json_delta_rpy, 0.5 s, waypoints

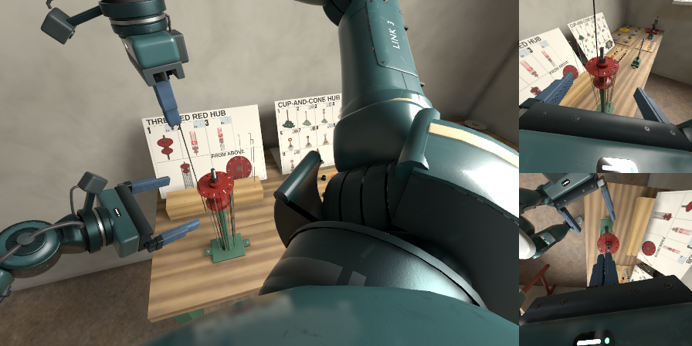R 379 -257 480, -1 -4 -100, 93 -38 1, 1. L 372 -209 314, -17 -92 -34, -94 25 -21, 110. Base. Head -55 43. Camera 76 -68 659, 42 -60 -68, -82 -57 0

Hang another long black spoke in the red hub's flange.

{"right": {"position": {"x": 0.2, "y": -4.0, "z": -121.9}, "rotation": {"roll": 0.1, "pitch": 0.0, "yaw": 0.0}, "grip": 0.00}, "left": {"position": {"x": 0.2, "y": 0.0, "z": -0.4}}, "base": {"forward": -0.1, "left": -0.1, "turn_left": 0.0}, "head": {"pan": 0.1, "tilt": 0.0}}
